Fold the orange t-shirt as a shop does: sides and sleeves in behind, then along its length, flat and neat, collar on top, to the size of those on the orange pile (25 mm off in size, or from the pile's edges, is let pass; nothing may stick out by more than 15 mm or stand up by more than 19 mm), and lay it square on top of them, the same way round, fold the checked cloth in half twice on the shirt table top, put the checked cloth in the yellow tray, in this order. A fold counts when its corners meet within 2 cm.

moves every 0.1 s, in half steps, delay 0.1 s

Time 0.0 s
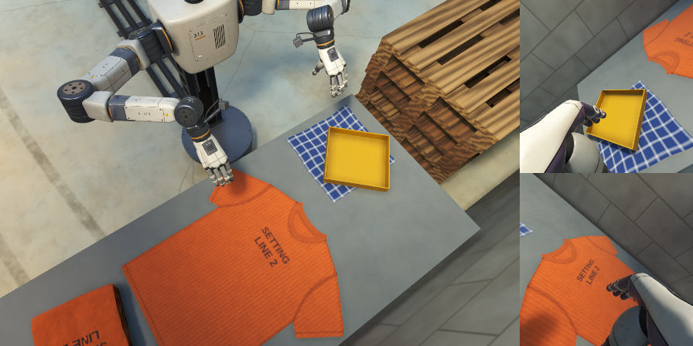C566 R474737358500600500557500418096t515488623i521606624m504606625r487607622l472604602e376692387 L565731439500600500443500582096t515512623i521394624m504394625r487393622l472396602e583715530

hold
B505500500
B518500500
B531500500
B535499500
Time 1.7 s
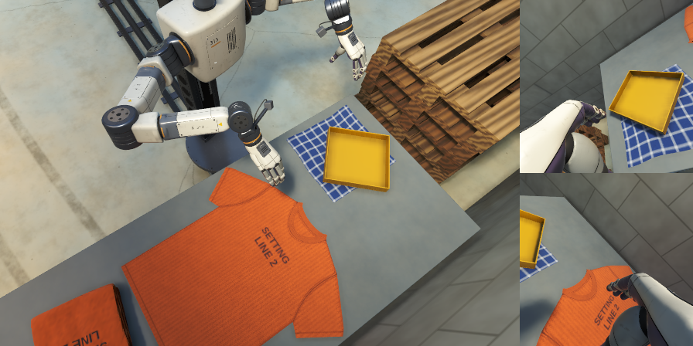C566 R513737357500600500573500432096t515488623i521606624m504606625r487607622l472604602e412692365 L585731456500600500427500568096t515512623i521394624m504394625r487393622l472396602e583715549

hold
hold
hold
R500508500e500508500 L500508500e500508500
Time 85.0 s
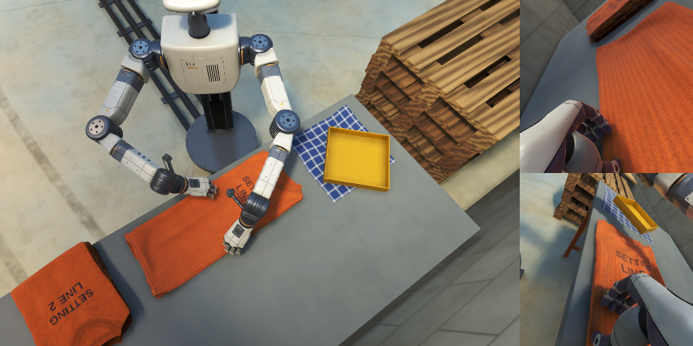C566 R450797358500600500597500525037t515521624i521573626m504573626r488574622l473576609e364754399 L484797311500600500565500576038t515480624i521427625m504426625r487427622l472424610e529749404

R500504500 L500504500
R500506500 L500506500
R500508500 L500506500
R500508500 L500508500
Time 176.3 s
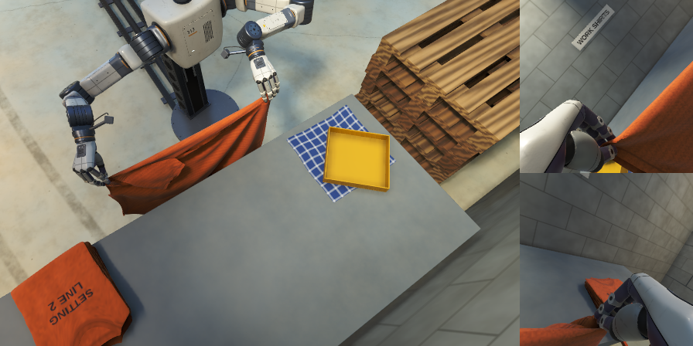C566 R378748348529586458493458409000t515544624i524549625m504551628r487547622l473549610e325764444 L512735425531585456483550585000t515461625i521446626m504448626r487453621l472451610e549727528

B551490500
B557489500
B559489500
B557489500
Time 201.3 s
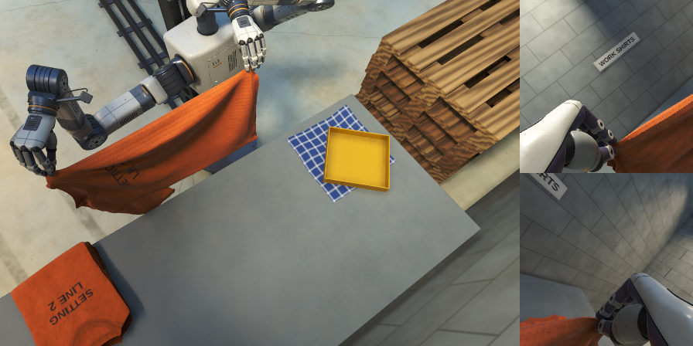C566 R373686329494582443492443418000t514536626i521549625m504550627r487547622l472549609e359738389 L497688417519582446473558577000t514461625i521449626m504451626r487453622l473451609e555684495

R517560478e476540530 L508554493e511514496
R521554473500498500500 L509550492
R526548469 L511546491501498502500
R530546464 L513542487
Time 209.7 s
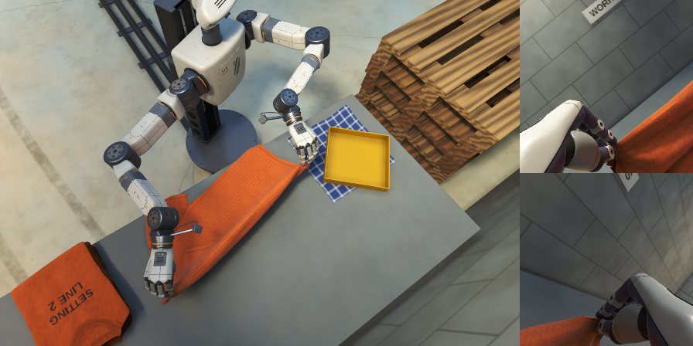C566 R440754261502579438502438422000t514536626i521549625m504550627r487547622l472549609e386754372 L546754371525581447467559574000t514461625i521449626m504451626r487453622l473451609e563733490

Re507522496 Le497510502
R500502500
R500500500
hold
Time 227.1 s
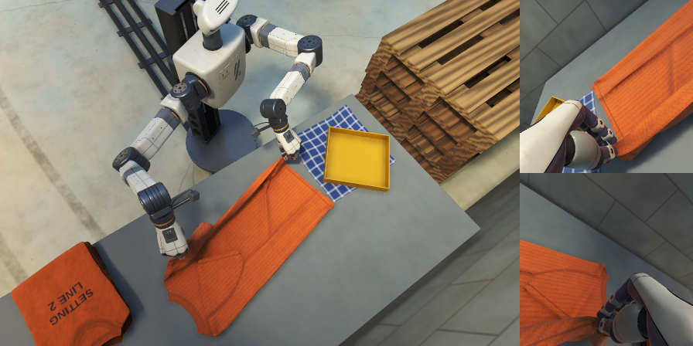C566 R448755295500600501534501406000t513539625i519551626m504551625r487547622l472549609e395755367 L533781389500600500432500574000t515462626i522448626m504447626r487453621l473451610e555737482

R545530457499504498500 L517514485
R542534461500504500500 L517516485
R540538462498504501500 L515516486
R540542462498506501500e530496492 L515518486
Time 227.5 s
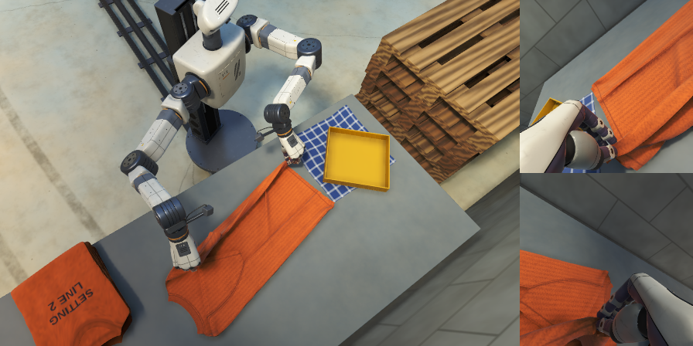C566 R457761286500600501532501405000t513539625i519551626m504551625r487547622l472549609e403754363 L536784386500600500432500574000t515462626i522448626m504447626r487453621l473451610e555739481

R539544463 L513518487
R536544467499504498500 L512520488
R535546468499504498500 L511520491
R530542473 L509518492
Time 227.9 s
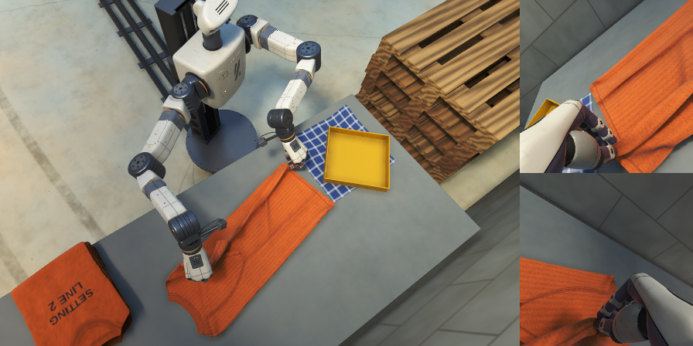C566 R465770279500600500529500404000t513539625i519551626m504551625r487547622l472549609e410754361 L539788384500600500432500574000t515462626i522448626m504447626r487453621l473451610e555742479

R524536479500502500500 L508514493
R517528485 L504510495
R510520489 L502508496
R506510494
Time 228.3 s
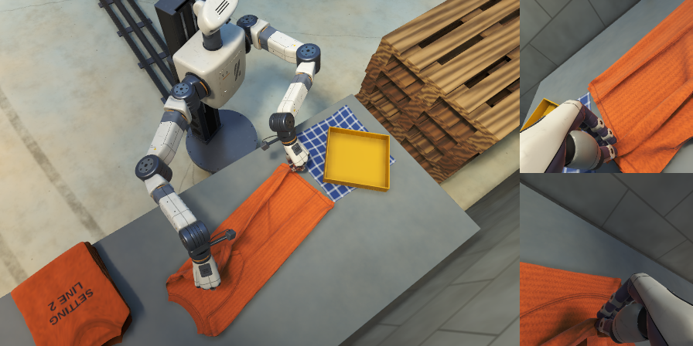C566 R471778274500600501527500404000t513539625i519551626m504551625r487547622l472549609e415755359 L541791382500600500432500574000t515462626i522448626m504447626r487453621l473451610e555744479

hold
R500500500
hold
hold
hold
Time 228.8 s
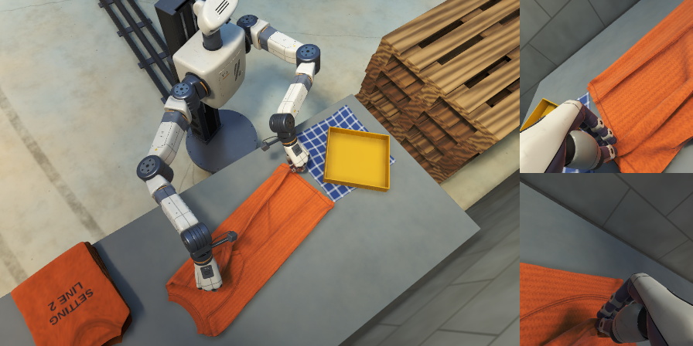C566 R471779273500600500527500404000t513539625i519551626m504551625r487547622l472549609e416755359 L541792382500600500432500574000t515462626i522448626m504447626r487453621l473451610e555744479

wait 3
R502504496500502500500 L503502498503500501500
R507508491 L506502494504500502500
R512514488 L509504492506500506500
R515520486 L511504491507500508500
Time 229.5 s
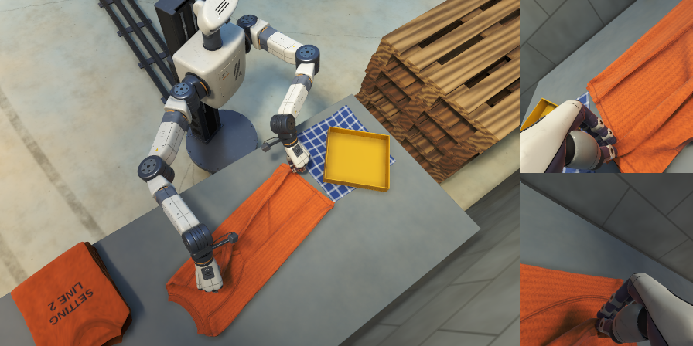C566 R472780272501600500526500404000t513539625i519551626m504551625r487547622l472549609e417755359 L542792381499600502432498574000t515462626i522448626m504447626r487453621l473451610e554745478

R518524483498500501500 L516506488510500508500
R520528479 L517508485511500510500
R518532480 L518510483513500511500
R518534483 L515510486513500511500
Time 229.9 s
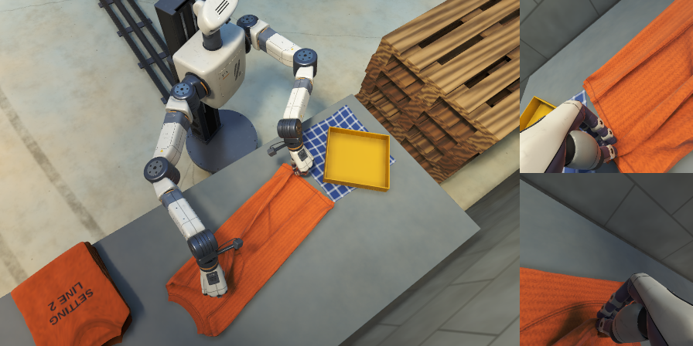C566 R476785269500600500526500404000t513539625i519551626m504551625r487547622l472549609e422756358 L545793379492599509433488573000t515462626i522448626m504447626r487453621l473451610e552747475

R512534486 L512510488512500512500
R507528489 L509510492511500510500
R506520494 L506508494509500507500
R504514495 L504506495505500504500
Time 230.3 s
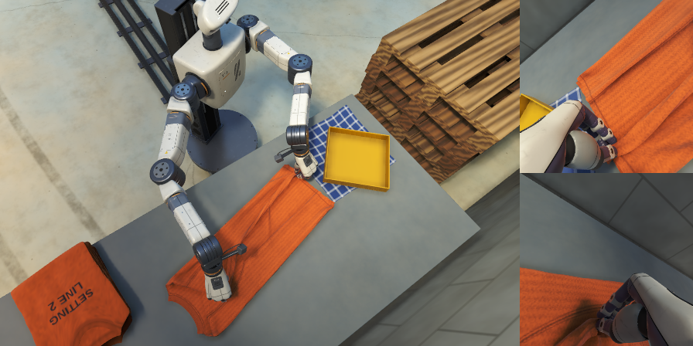C566 R478792266500600500526500404000t513539625i519551626m504551625r487547622l472549609e426758358 L547795377484597517434476572000t515462626i522448626m504447626r487453621l473451610e546749470

R503508498
hold
L500500500500500500500
hold
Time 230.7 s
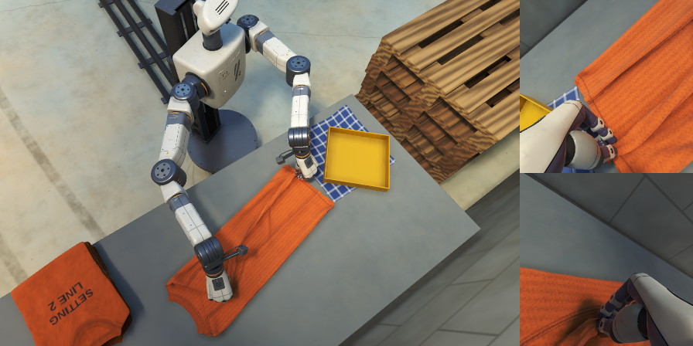C566 R479793266500600500526500404000t513539625i519551626m504551625r487547622l472549609e427758358 L547796377483597519435475571000t515462626i522447626m504447626r487453621l473451610e545750469

R499500498
hold
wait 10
R500500500495500499500 L500498500495500496500e510490508
R499500503489500497500t503517494i501492497m500498499r500503500l500503501 L499496503489500490500t502483494i499509497m500504498r500497501l499496500
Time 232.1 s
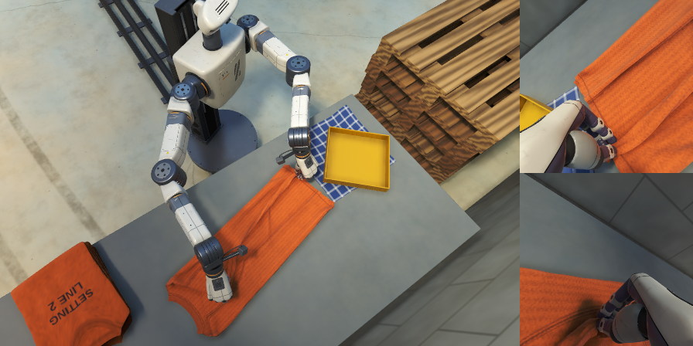C566 R479793266500600500526500404000t513539625i519551626m504551625r487547622l472549609e427758358 L547796377483597519435475571000t515461625i522447626m504446626r487453621l473451610e544750469

R498500504486500496500t502502498i502506501m500508500r500511501l499512501 L498496504485500486500t501498497i499497499m500494498r500489501l498488501
R499500503488500495500t502488499i501516500m500514500r499519500l499519501 L498498504485500486500t500512499i499486500m500485500r500476502l498480501
R501500502492500498500t501485499i500519501m500519501r500522501l500519500 L498498501489500490500t500516499i499484500m501488499r500483500l500481500
Rt501484500i500518499m500513500r500514499l501512499 Lt500517500i500484499m500488500r501491499
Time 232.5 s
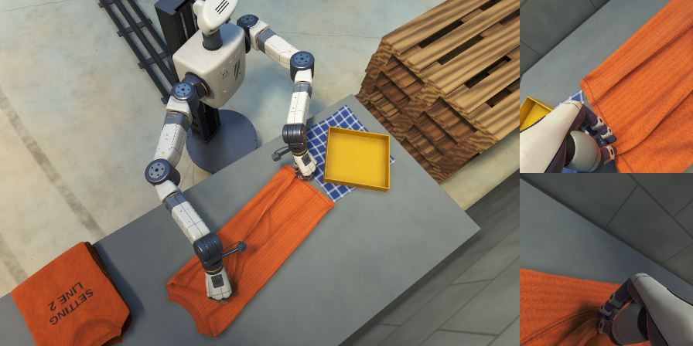C566 R479793266502600492526491404003t514538624i521555627m504557625r487557622l471559610e421760358 L547795377491599510433487573005t515462624i521444626m504441625r487443623l471441610e549748473

Rt500492500i500509499l501507499 Lt500509500i500493499r500495498l502494499
Lt500502500m500497500r500496499l501497499
Ri500499499
hold
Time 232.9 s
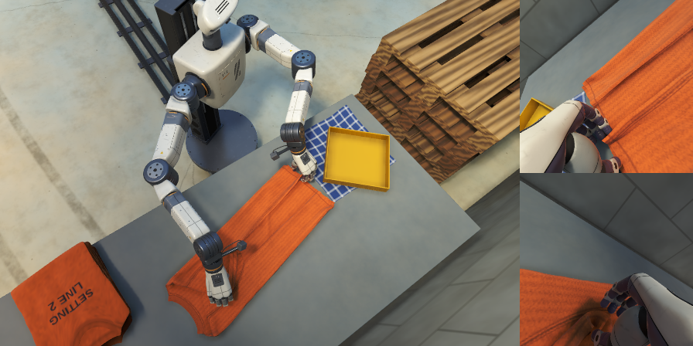C566 R479793266503599490526490404032t515523624i521571626m504570625r487571621l472572609e420760358 L547795377493599508433489573033t515478624i521429625m504429625r487430621l472428609e550747473

hold
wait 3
R503500498 L502500499496500498500
R506500499497500499500 L502500496492500495500
R511500498495498499500 L506502494490500492500
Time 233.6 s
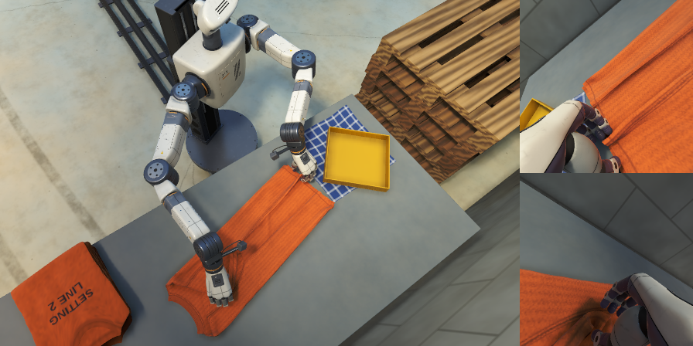C566 R479793266503599490526490404032t515523624i521570625m504570625r487571621l472573609e420760358 L547795377494600507433491573032t515477624i521429625m504430625r487429621l472427609e550747474

R514502496494498497500 L508502490486500488500
R521502492492500498500 L513500483482500485500
R528500493492500498500 L517500478481500483500
R534500491492500498500 L521502476485500486500e503520501
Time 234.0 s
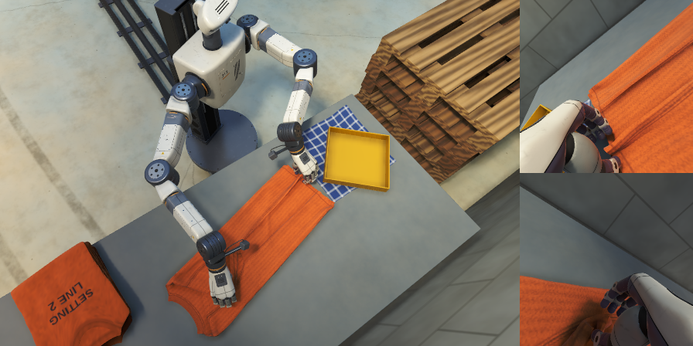C566 R483793264504599485526484405032t515523624i521570625m504570625r487571621l472573609e421760358 L549795374503600496432505574032t515477624i521429625m504430625r487429621l472427609e552747475

R533500490495500499500 L523500477488500488500e499524494
R532492491495500499500 L523492477491500493500e495510496
R526482494e523488496 L520482479492500495500e492494495
R517472497 L515472486e494488497
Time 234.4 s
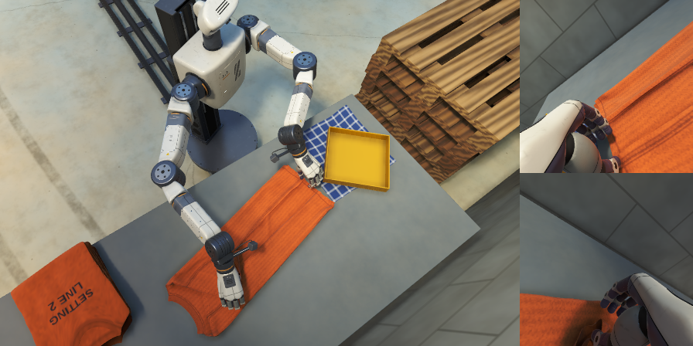C566 R489792262505598481526480406032t515523624i521570625m504570625r487571621l472573609e426761358 L555794368510599488433515573032t515477624i521429625m504430625r487429621l472427609e552750474

R507464500 L512466493e494488494
R498462501 L510464497
R498460501 L508464498
R497462502 L506464499
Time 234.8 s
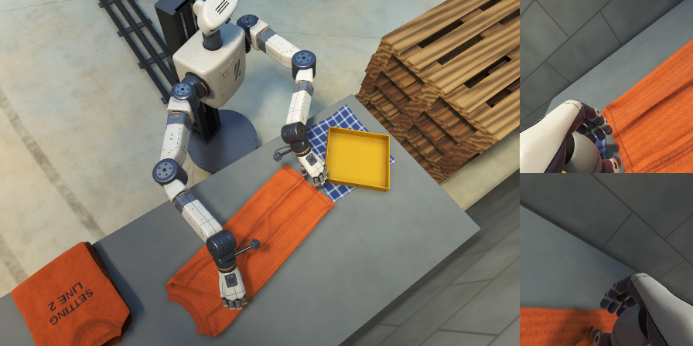C566 R490785262506598480526480406032t515523624i521570625m504570625r487571621l472573609e428757358 L557787367511599487433517573032t515477624i521429625m504430625r487429621l472427609e550748474

R498462504 L506462499
R498466504 L504468500
R499472503 L504472500
R498480501 L503480498
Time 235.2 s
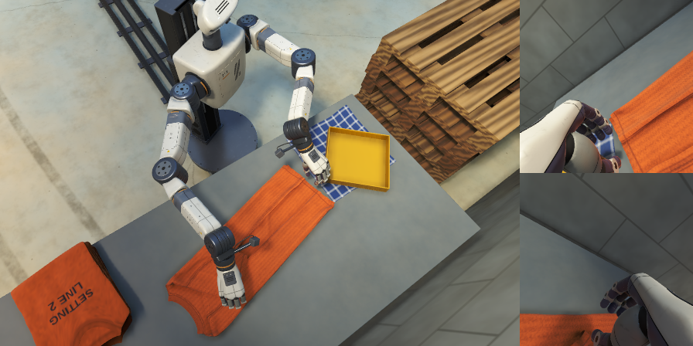C566 R490778263506598480526480406032t515523624i521570625m504570625r487571621l472573609e429755358 L558780367511599487433517573032t515477624i521429625m504430625r487429621l472427609e550745473

R498486501 L502486499
R498492501
L500498500
hold
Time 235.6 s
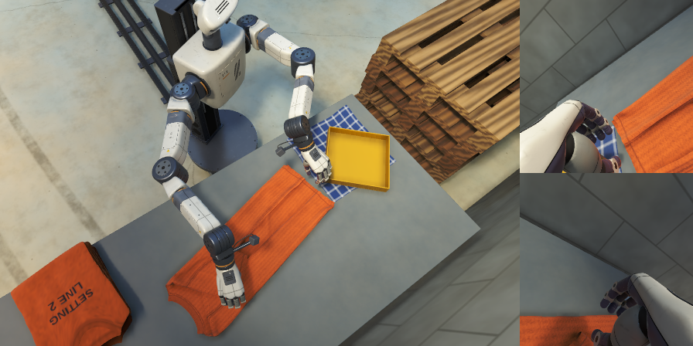C566 R490775263506598480526480406032t515523624i521570625m504570625r487571621l472573609e429754358 L558778367511599487433517573032t515477624i521429625m504430625r487429621l472427609e549743473

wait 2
R490504503500498500500t500488500i500513500m500512500r500512500l500512500 L491502496t500512500i500489500m500488500r500488500l500488500
R482506508503496501500t500476500i500524500m500521500r501520501l499523498 L482504492503500501500t500524500i500477500m500476500r500481501l500477498
R470510516505492501500t500478500m500519501l500520497 L467508487504498502500i500478500r500482501
R460512523506488503500i500513500m500514500r500514500l501511497 L458510483505498504500r500486500
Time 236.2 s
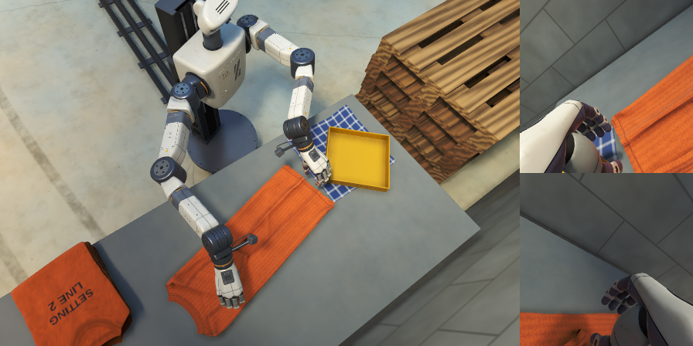C566 R488776264506598481528480406052t515513625i521581626m504580625r487581622l471585610e427754358 L557778366511599488433516573052t515486625i521419626m504419626r487419622l472416609e548744472

R450518530509486504500 L446514479506498506500
R441518535510484506500 L446512479506498506500
R437520535512484505500 L464508486504500502500
R441520535511484503500 L488504495
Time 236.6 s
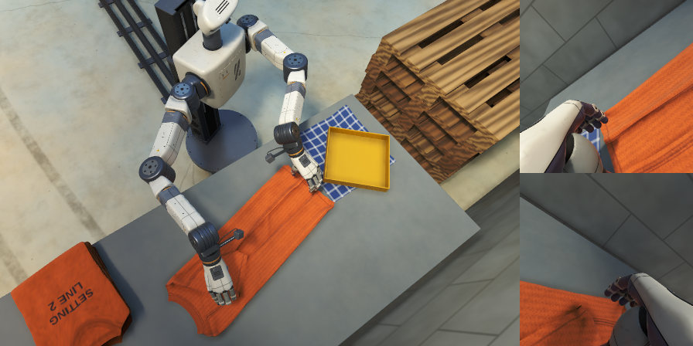C566 R479779270504599487537486408079t515499624i521594625m504594625r487594622l473593608e416757359 L547781362507599492432511572080t515501624i521406625m504406625r487406622l472405607e540745466

R463512524506490503500
L500500500
hold
R502500499502500499500
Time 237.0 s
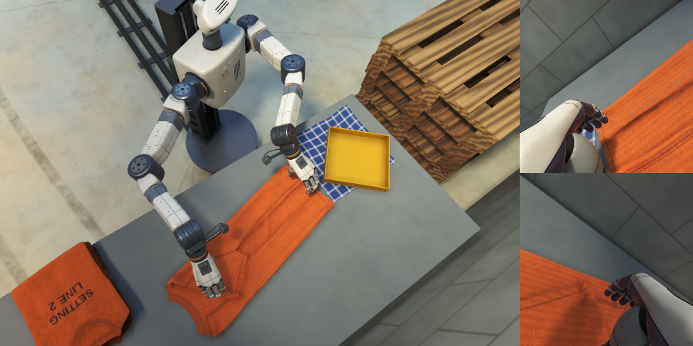C566 R470782275503600492544491410080t515499624i521594625m504594625r487594622l473594608e407758361 L545781362507599492432511572080t515501624i521406625m504406625r487405622l472405607e539745466

hold
hold
R500500500 L500502500
R499504498 L500504500
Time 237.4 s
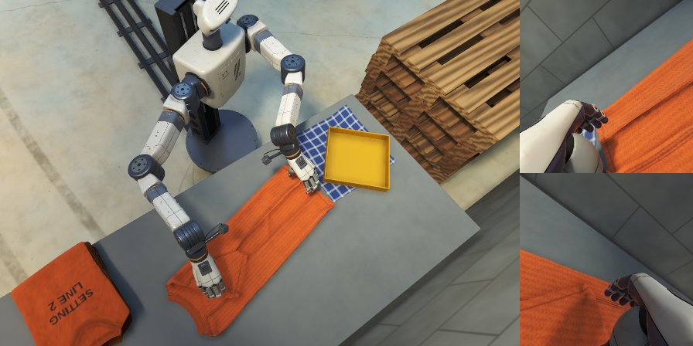C566 R470782275503600492544492410080t515499624i521594625m504594625r487594622l473594608e407758361 L545781361507599492432511572080t515501624i521406625m504406625r487405622l472405607e539745466

R499506498 L500506500
R500506500 L502506499
R500506500 L502506499
R502506499 L500506500
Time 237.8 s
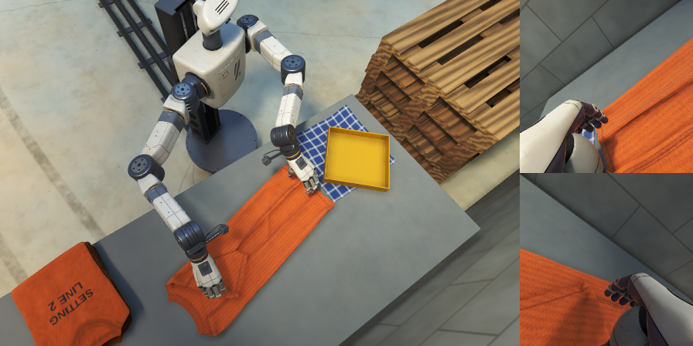C566 R470783275503600492544492410080t515499624i521594625m504594625r487594622l473594608e407758361 L545782361507599492432511572080t515501624i521406625m504406625r487405622l472405607e539746466

R500506500 L500506500
hold
hold
hold
R493500504501498502500
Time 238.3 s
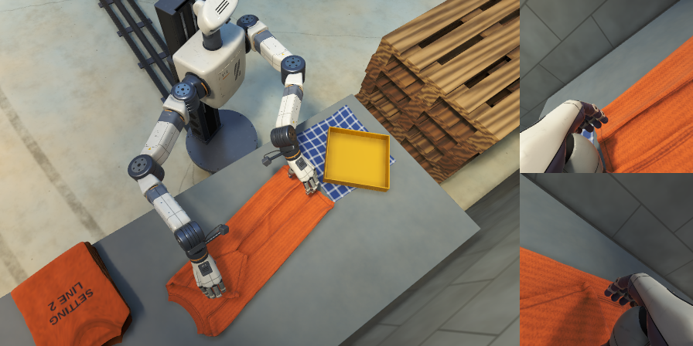C566 R470784275503600492544492410080t515499624i521594625m504594625r487594622l473594608e407758361 L545783361507599492432511572080t515501624i521406625m504406625r487405622l472405607e539746466

R485502509503494501500
R472504516505492501500
R463506520506490503500
R460506523508490505500
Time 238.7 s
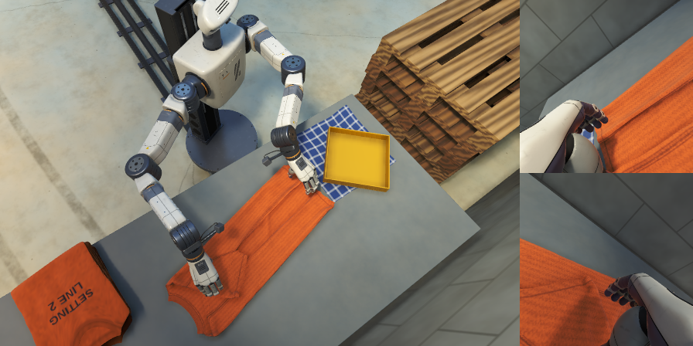C566 R467784277502600495547494412080t515499624i521594625m504594625r487594622l473594608e404758362 L545783361507599492432511572080t515501624i521406625m504406625r487405622l472405607e539746466

R462506522506490503500
R467504519506492503500
R476504514504494502500
R488502507503496501500
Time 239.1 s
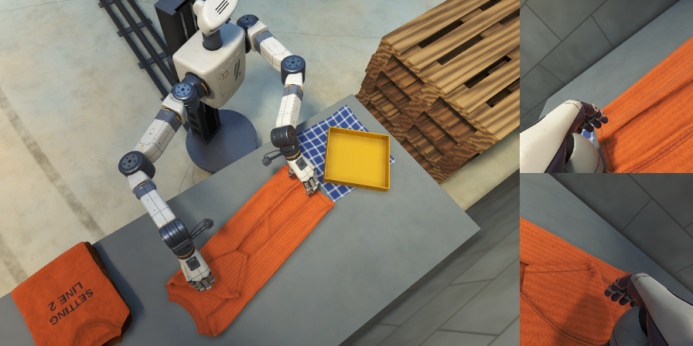C566 R459785281500600499553499415080t515499624i521594625m504594625r487594622l473594608e398758365 L545783361507599492432511572080t515501624i521406625m504406625r487405622l472405607e539746466

hold
hold
hold
R503500501 L501500502
R507500500 L504500502500498500500 B500500498
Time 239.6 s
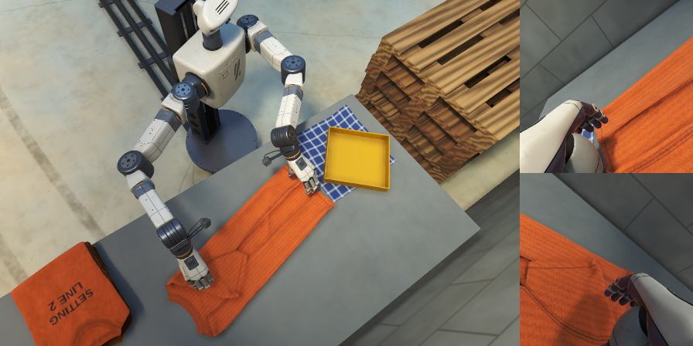C566 R458785282500600500554500416080t515499624i521594625m504594625r487594622l473594608e397758365 L545783361507599492432511572080t515501624i521406625m504406625r487405622l472405607e539746466

R513500502500498500500 L508500505 B500500497
R517500501 L511500507500498500500 B500500495
R522500501500496500500 L515500510500498500500 B500500493
R528500500500496500500 L519500512500496500500 B500500491
